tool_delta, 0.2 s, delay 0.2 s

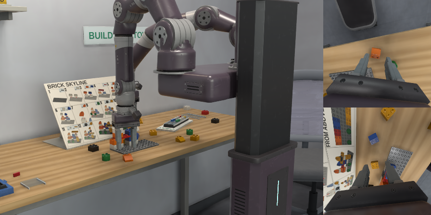R -152 374 1683, 0 100 -1, 93 -1 -37, 47. L -136 418 1414, 0 100 1, -93 0 -38, 47. Base. Camera 1261, 0 19 98, 100 1 0

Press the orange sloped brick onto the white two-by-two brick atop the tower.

R550495535501500476500 L500500500500500500500 B500500500
